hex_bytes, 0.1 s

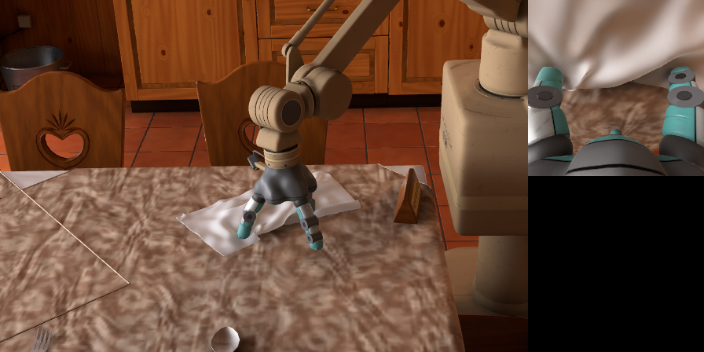R 3 811 1331, 6 99 -8, 100 -5 5, 133, tips 0 -81 119, 70 41 119, -70 40 119. Camera 1603, -2 47 88, 100 5 0

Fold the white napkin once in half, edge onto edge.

80080F8088008008000008007E97FC81E8187F47F18037F7
